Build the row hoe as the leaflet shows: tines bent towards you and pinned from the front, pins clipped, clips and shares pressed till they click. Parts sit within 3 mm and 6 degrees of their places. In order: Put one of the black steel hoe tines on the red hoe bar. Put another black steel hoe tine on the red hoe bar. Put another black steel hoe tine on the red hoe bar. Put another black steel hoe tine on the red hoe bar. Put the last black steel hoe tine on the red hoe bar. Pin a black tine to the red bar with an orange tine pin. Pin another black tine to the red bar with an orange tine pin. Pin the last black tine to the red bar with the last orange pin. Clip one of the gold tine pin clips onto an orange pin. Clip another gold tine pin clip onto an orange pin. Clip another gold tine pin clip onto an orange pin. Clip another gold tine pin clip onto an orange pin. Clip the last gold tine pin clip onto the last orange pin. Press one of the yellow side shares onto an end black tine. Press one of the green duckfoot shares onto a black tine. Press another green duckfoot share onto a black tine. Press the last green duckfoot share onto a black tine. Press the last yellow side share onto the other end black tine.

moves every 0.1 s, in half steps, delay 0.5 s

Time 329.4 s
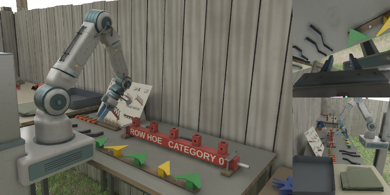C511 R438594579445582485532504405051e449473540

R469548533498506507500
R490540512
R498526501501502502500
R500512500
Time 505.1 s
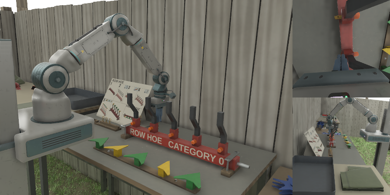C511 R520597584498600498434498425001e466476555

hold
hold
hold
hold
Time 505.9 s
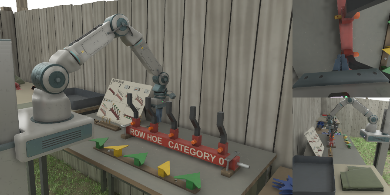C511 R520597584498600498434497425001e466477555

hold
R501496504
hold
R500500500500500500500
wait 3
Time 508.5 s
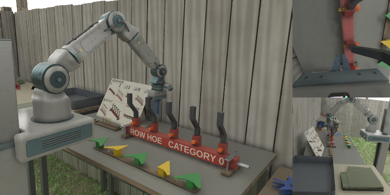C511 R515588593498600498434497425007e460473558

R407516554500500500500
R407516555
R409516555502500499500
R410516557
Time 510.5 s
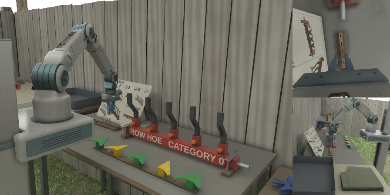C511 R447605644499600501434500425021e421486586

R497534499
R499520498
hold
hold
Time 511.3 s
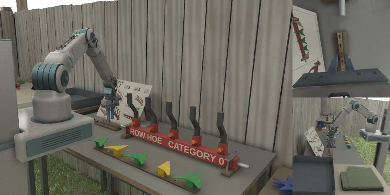C511 R447614643499600501434500425021e422492588

R500496500
R500480500
R504460499
R514446493e511460479
R529444485e521458475
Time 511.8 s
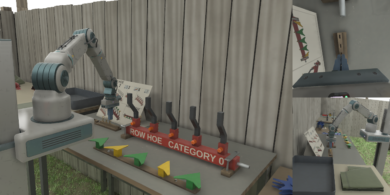C511 R446614643499600501434500425001e422492588

R553452470e530460472
R574460458e540466470
R586468451e548472469
R590472450e550476469
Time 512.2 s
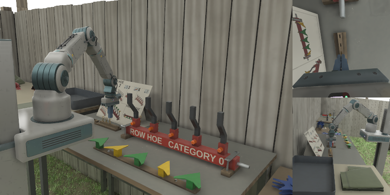C511 R447610643499600501434500425001e421489587

R589474448e550480469
R589474446e548482469
R588478444e548484467
R587480442e548488467
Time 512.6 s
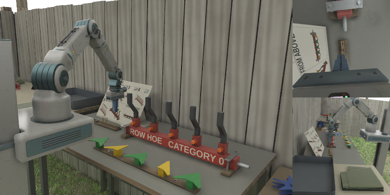C511 R457599637500600501434500425001e428480581

R585482441e545490466
R584482439e545492466
R583482437e545492466
R583484435e544496464
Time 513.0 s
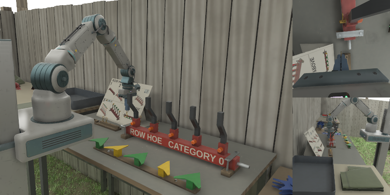C511 R477593626499600501434500425001e439475574

R581486432e544498464
R579488430e544500464
R578490429500498500500e544502464
R577494427e542506463
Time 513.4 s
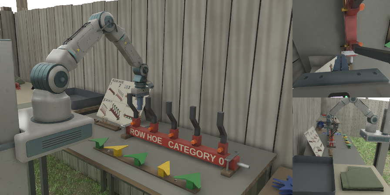C511 R496589613500600501434500425001e449473566

R575494425
R572494424
R572496422
R569498421
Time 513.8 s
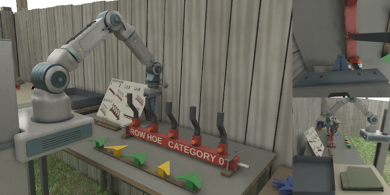C511 R514586598500600501434500425001e459472558

R562504426
R552510434
R534518453
R516524475
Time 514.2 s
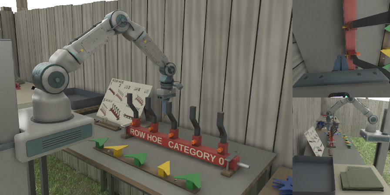C511 R530584582499600500434500425001e468473550

R504520492500500500500
R499512498
hold
R500502500
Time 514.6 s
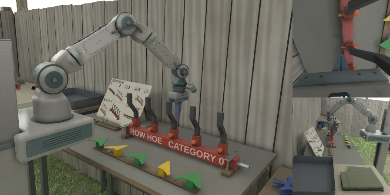C511 R544585566499600500434500425001e476477542

hold
R500502500
hold
hold
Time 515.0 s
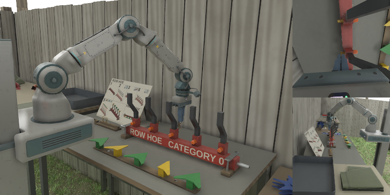C511 R546589562499600500434500425001e479479541

hold
R498500501
R494502500498500501500
R492504501
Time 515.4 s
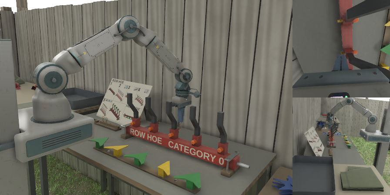C511 R546590562499600500434500425001e479479541

R490504502497500503500
R494506500
R496508500
R497510499
R500510500
R502510499
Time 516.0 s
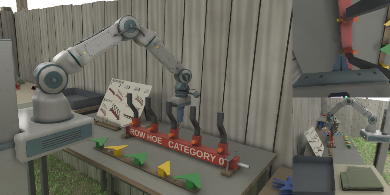C511 R545590563499600500434499425001e479479542

R502510499
R500510500
R500510500
R500512500
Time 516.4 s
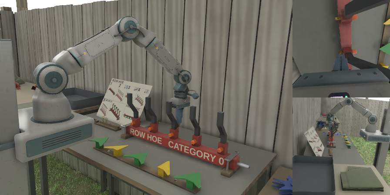C511 R544592563498600499434497425001e479480542

R500512500
R498510501
R498510501
R498510501
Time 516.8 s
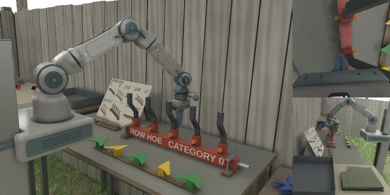C511 R544594562498600499434497425001e480482542

R498512501
R496516501
R497518503
R500500500
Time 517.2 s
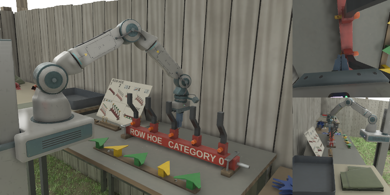C511 R544597562498600499434497425001e480483543

hold
hold
hold
hold
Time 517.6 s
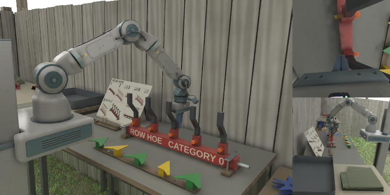C511 R544597562498600499434498425001e481484543

hold
R500498500
R500496500
hold
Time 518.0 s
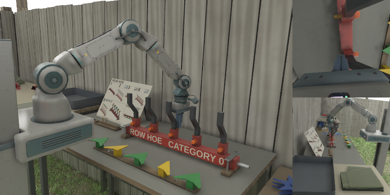C511 R544597562498600498434497425001e481484543

R500496500
hold
hold
R501498502500500500510
R501498502500500500507
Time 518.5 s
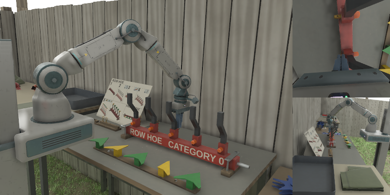C511 R544597562498600499434497425001e480483543

R500498500
hold
hold
hold
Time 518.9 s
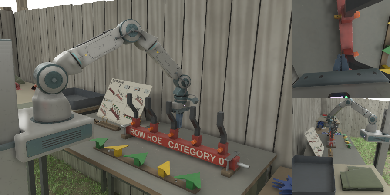C511 R544597562498600499434498425001e480483543

R500498500
R500486500
R501472504
R498462511
R491464522
R470472541
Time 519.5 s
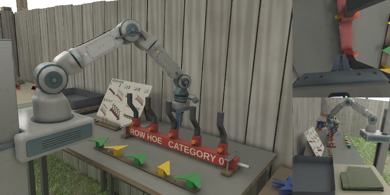C511 R544597563498600499434498425007e480483543

R449482557
R434488569499500498500
R428494571
R426498572
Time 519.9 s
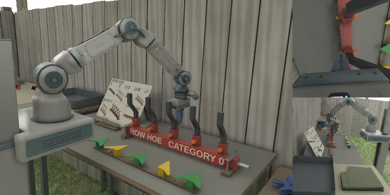C511 R544592564498600499434498425007e479480543

R426502572500502500506
R424504573
R424506573
R424510573499500498500
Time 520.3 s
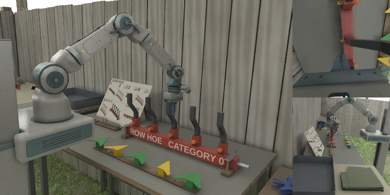C511 R534587575498600499434498425007e471475548

R424514571
R426516570
R427518568502500499503
R425518568
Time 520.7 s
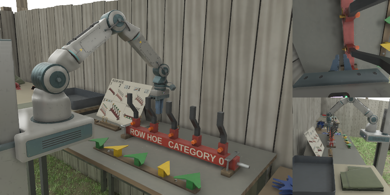C511 R518587591499600498434498425013e461473557

R422518567500500500505
R422518565
R421518563
R418516562
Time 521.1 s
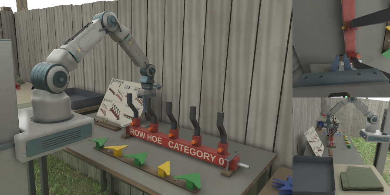C511 R501590607500600498434498425013e451473565

R416516561499500498500
R415514557
R414514555502500499503
R413512553502500499500
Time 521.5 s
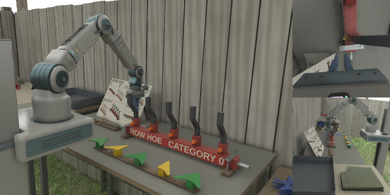C511 R484594621500600498434499425018e442476573

R412512552
R417516546e458522520
R428520537e466524517
R455526523e478524515
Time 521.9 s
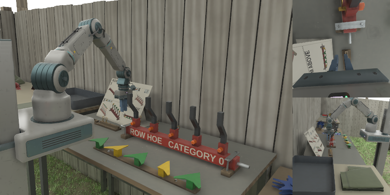C511 R466598634501600498433499425018e430481581

R481530511e487522511
R495522504e498516507
R500512500e503508503
Re503502501
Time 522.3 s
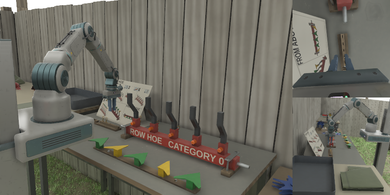C511 R449600645501600498433500425021e419485585

R500502500
R500502500
hold
hold
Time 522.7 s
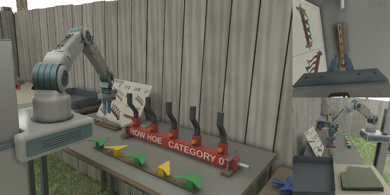C511 R441606649501600498433500425021e416490588

R499514496499498498500
R498530494
R499534496
R502530499
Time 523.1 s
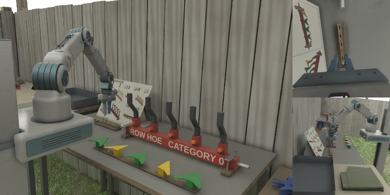C511 R441607649501600499433500425021e416491588

R502518499
hold
hold
R499500498500500500479
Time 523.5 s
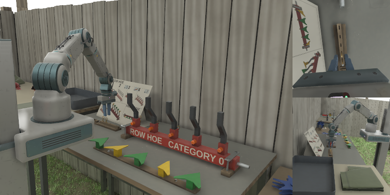C511 R440610648502600498434500425021e416492589

hold
R500498500
hold
R500496500
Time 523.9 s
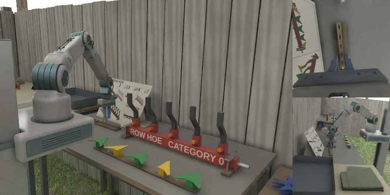C511 R440614648502600498434500425021e416495590

R500480500
R504460499
R517446489
R535444479
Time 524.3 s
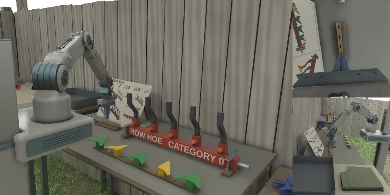C511 R440614648502600498434500425001e416495590

R560452467
R579462454
R589470448
R591474445
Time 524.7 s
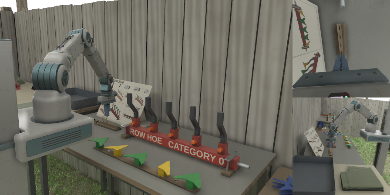C511 R441608648502600498434500425001e416492589

R590476443
R589476441
R589478440
R589478440
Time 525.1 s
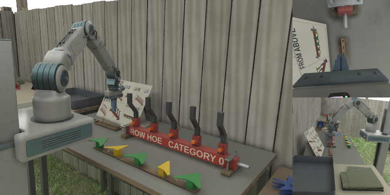C511 R455599640502600498434500425001e422483584

R588480438
R585482437e553486464
R585484435
R585484435
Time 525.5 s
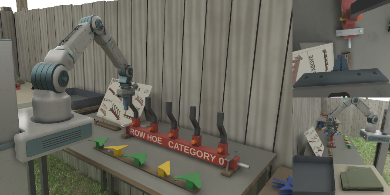C511 R475593627502600498434500425001e433477577

R585484435
R584486433
R585488430
R583488429
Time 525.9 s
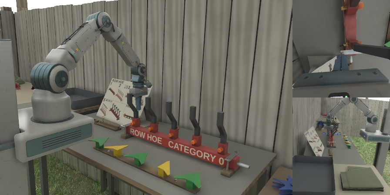C511 R494589614502600498434500425001e444473570

R581490430
R580492428
R582494427
R579494426
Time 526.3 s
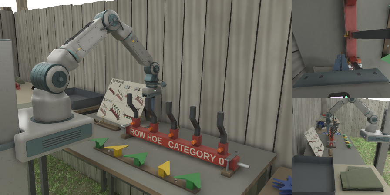C511 R513586599502600498434500425001e455472562

R579496424
R577496425
R576498423
R575500421
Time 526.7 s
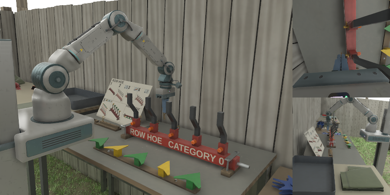C511 R531584583502600498434500425001e465473554

R575502421
R573504422
R566508424
R559512434
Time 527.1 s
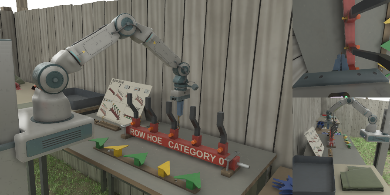C511 R548583567502600498434500425001e475477545

R538522454
R516528475
R505520492
R501510497
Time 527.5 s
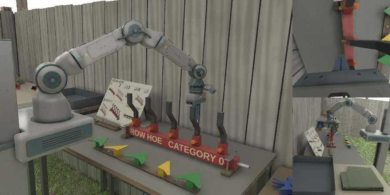C511 R564583550502600498434500425001e485485536

hold
R498502501
hold
hold
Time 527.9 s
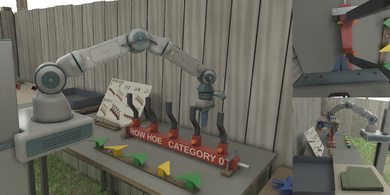C511 R571588541502600498434500425001e491492530

R500500500
hold
hold
R498502501
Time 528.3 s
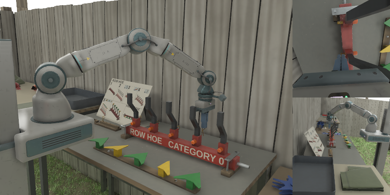C511 R571589541502600498434500425001e491493530

R494502502498500501500
R492502503499500503500
R491504503497500503500
R492506501
R496508501
R499508498
R501510497
R501510497
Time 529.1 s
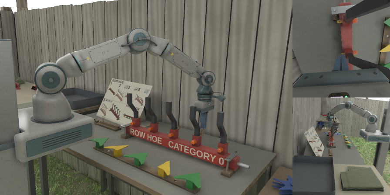C511 R570590541502600497434499425001e491493531

R500510500
R500510500
R500512500
R500512500
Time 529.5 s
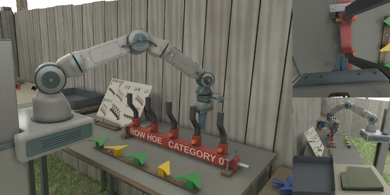C511 R569591541501600496434497425001e491494532

R500510500
R500510500
R499510503
R499510503
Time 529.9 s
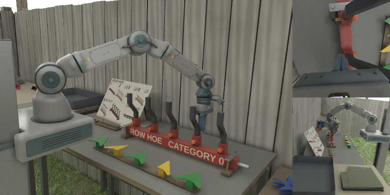C511 R569594541501600496434497425001e492495532

R499510503
R499510503
R497514503
R497518503
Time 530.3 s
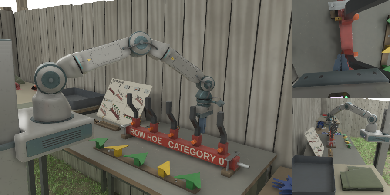C511 R569596541501600496434497425001e492496532

R497522503
R503500501
hold
hold
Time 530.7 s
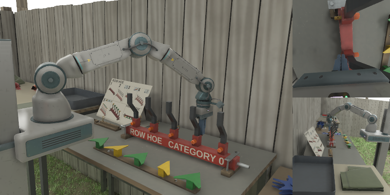C511 R569597541501600496434497425001e492497532

R501500502
hold
hold
R501496502
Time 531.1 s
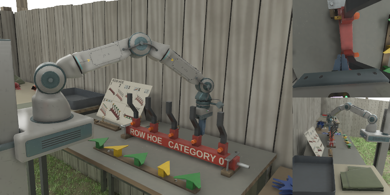C511 R569598541501600496434497425001e492497532

R501494502
hold
hold
R501496504500500500510
R501496504500500500507
